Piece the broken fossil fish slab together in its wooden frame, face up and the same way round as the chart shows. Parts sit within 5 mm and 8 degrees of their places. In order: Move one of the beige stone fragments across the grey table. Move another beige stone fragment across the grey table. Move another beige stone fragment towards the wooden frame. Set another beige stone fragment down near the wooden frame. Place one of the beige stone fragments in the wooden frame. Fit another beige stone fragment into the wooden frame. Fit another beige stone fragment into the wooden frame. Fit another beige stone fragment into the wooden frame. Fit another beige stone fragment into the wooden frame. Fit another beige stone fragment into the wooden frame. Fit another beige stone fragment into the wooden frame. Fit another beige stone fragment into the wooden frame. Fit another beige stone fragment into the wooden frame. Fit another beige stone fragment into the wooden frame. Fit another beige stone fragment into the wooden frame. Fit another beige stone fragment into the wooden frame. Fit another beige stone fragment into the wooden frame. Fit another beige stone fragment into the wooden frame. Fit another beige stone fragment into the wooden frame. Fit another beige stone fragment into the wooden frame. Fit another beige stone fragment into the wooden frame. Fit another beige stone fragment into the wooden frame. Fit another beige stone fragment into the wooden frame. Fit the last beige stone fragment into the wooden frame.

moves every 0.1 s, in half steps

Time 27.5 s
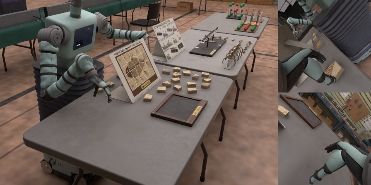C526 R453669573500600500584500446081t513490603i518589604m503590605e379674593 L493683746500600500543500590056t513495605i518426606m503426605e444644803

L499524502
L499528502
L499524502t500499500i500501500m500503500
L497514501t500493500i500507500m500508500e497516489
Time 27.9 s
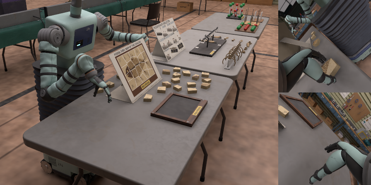C526 R453669573500600500584500446081t513490603i518589604m503590605e379674593 L493690746500600500543500590055t513495605i518427606m503427605e442647801

L498504499500500500500t500490500i500511500m500512500
L498500499t500490500i500511500m500511500
Lt500491500i500505500m500502500
Lt500501500m500501500
Lt500494499i500504499m500503499
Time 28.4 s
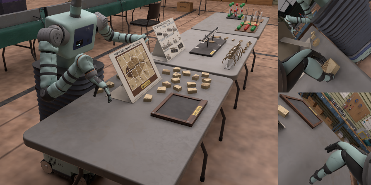C526 R453669573500600500584500446081t513490603i518589604m503590605e379674593 L493690746500600500543500590039t513488605i518437606m503435606e442648800

Lt501488497i500509498m500506498
Lt501483497i500511498m500507498
L497496501t501484497
L497488501t501482496i499512497m500509498
L501478498500498500500
L511468492500494500500
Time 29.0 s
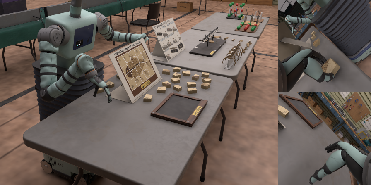C526 R453669573500600500584500446081t513490603i518589604m503590605e379674593 L493688746500600500542500591036t513486604i517439605m503437605e443647801

L523460485500490500500i500511498
L546458472500480500500
L567460458500474500500e561500482
L579472451500470500500
